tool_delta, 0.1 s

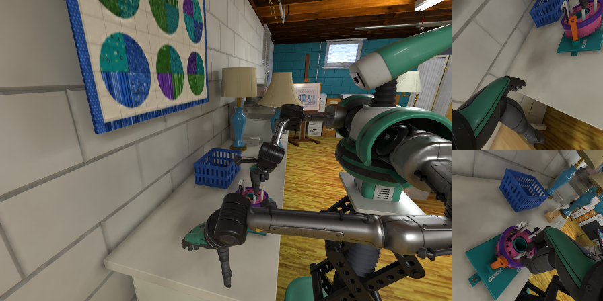R 109 408 688, 1 100 2, -12 -2 99, 1, tips 17 36 124, 16 58 125, 7 45 62, -10 43 56, -22 42 51. L -36 412 370, -1 100 -1, 56 -1 -83, 96, tips 15 17 120, 21 -111 122, 4 -112 123, -12 -112 118, -28 -109 99. Base. Camera 548, 0 34 94, 100 1 0

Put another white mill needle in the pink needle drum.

R500500499500500500499t500499500i500501500r500500500l500500500 L500500500t500500500m501500500r500500500l500500500 B500500500
